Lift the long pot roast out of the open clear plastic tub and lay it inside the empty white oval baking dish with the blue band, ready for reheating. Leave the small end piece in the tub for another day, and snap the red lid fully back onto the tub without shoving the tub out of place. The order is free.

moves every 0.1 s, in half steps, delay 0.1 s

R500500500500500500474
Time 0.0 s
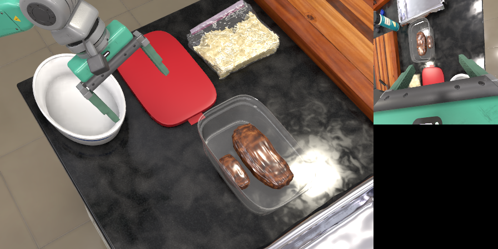C559 R483686378553583483429533438110e382681415

R510504499500500502500
R528512501500502504500
R552522499499502508500
R570532501499504512500
R582536500497504514500
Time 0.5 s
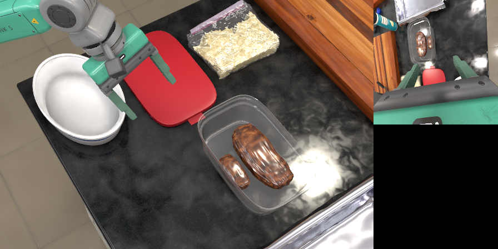C559 R490690378549585482427530439084e387680412

R590540501496504516500
R595542499496504516500
R595540499496506516500e594476469
R594542501496506516500e601474474
R595540499496506516500
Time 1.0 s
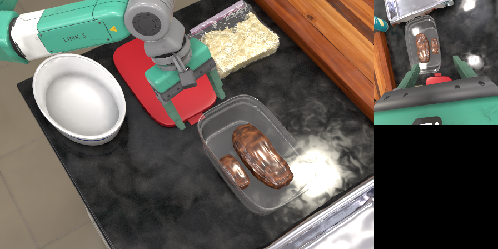C559 R513700378536591478421518441084e408675403

R595542499498504516500
R592542501498504516500
R588546501496504516500
R586552501497506514500
R572560501497504512500
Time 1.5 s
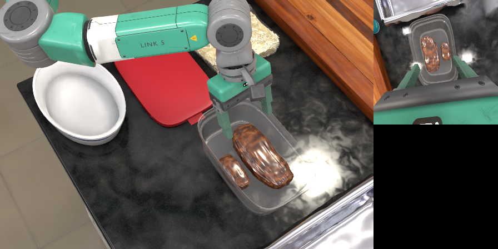C559 R536711378522594476417505444084e436671401

R552566501497502508500
R530560501500502504500
R514548499500502502500e518514506
R504530498
hold
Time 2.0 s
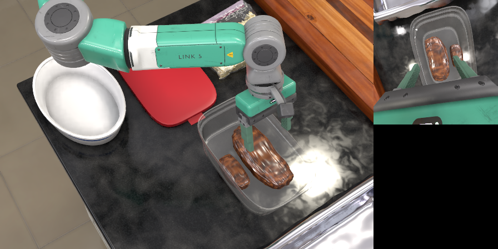C559 R546725378517595474416500446084e451675404

hold
hold
R498516500500498500493
R496532502
R494548501
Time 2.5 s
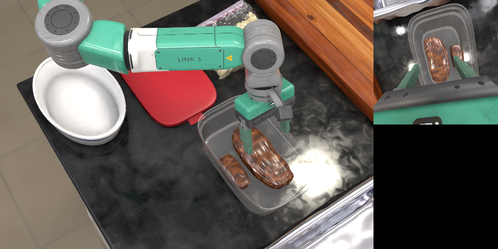C559 R546728378517595474416500446084e450676404

R496554500
R498558500
R500556502
R500546500
R500536500
